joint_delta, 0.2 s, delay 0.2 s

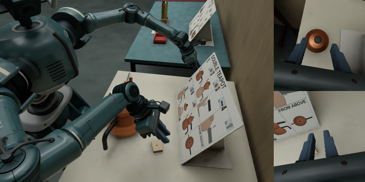R joints 95 42 -100 114 -124 73 79, 526 -147 187, 57 0 -82, 1 -100 1, 19. L joints 89 51 -108 72 -101 41 30, 650 378 106, 55 0 -84, 0 -100 0, 50. Torso joints 406. Base. Camera 543 -512 706, -21 72 -66, 97 23 -5

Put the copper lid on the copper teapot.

L444443511399531460453500 B500500500
